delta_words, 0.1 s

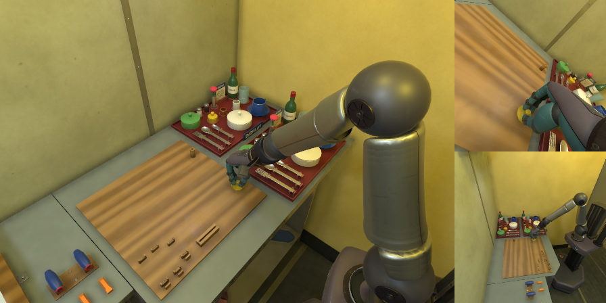R 37 672 611, 0 100 0, -75 0 66, 7, tips 15 32 124, 24 53 126, 7 55 125, -10 40 65, -21 39 58. Base. Camera 707, 0 67 74, 100 -1 0

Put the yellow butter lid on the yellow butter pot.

R right 2 up 10 away 2 close 7t501508498i499496498m499496498r500500497l501501497
